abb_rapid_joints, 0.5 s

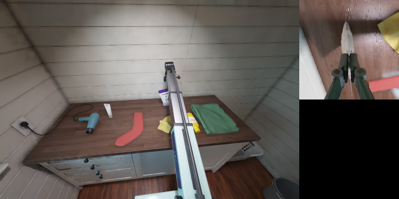R joints 6 105 198 217 -5 -110 -91, 867 -111 215, -11 -7 -99, -99 12 10, 3. Torso joints 640. Base. Head -6 37. Camera 42 161 734, 79 -8 -60, -10 -99 0
MoveAbsJ [6.5,104.6,198.1,216.7,-4.9,-110.3,-91.0], vmax, fine, tool0;
g_MoveTo 2.5;
Set_torso [639.8];
Set_base [0.0,0.0,0.0];
Set_head [-5.8,37.1];

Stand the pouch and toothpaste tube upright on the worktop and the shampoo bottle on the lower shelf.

MoveAbsJ [12.7,103.9,180.3,198.6,11.0,-103.9,-76.1], vmax, fine, tool0;
g_MoveTo 0.0;
Set_head [-6.0,37.1];
